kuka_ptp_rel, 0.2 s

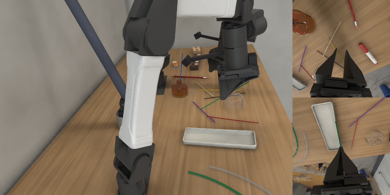R joints 43 17 84 74 94 46, 295 -57 921, 10 0 -99, 6 100 1, 2. L joints 20 10 105 74 94 -30, 295 251 882, -12 11 -99, 76 65 -2, 26. Camera 213 -719 1276, -18 87 -46, 98 14 -13

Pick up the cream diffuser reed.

R: PTP_REL {A1 -6.18, A2 -0.26, A3 5.19, A4 1.71, A5 -7.49, A6 -2.86}
R: GRIP(0.0)
L: PTP_REL {A1 6.91, A2 -2.61, A3 6.13, A4 -1.82, A5 2.38, A6 -3.38}
L: GRIP(20.2)
